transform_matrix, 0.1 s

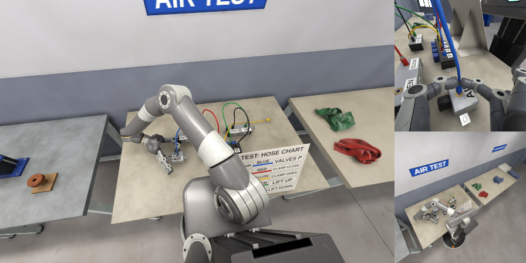R 368 201 93, -37 -85 -37, -92 40 0, 2, tips 0 -16 160, 30 115 165, 0 10 161, -30 115 164. Base. Camera 8 144 849, 54 -9 -84, -16 -99 0
matrix: -0.149 -0.918 -0.368 0.368 -0.341 0.397 -0.852 0.201 0.928 -0.001 -0.372 0.093; gripper: 0.002; thumb: 0.000 -0.016 0.160; index: 0.030 0.115 0.165; middle: 0.000 0.010 0.161; ring: -0.030 0.115 0.164
base: 0.000 0.000 0.000

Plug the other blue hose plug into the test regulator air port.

matrix: -0.148 -0.919 -0.366 0.371 -0.343 0.394 -0.852 0.208 0.927 -0.001 -0.374 0.091; gripper: 0.000; thumb: 0.000 -0.011 0.157; index: 0.030 0.114 0.165; middle: 0.000 0.003 0.157
